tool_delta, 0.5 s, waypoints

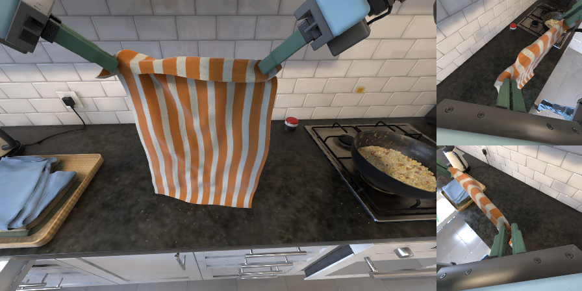R 85 76 288, -55 71 43, 59 -3 81, 10. L -185 74 292, 56 71 43, 50 12 -86, 3. Base. Head 0 42. Camera 1410, 0 67 74, 100 0 0

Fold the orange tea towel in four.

R513469453502500501495 L517529452498501499497
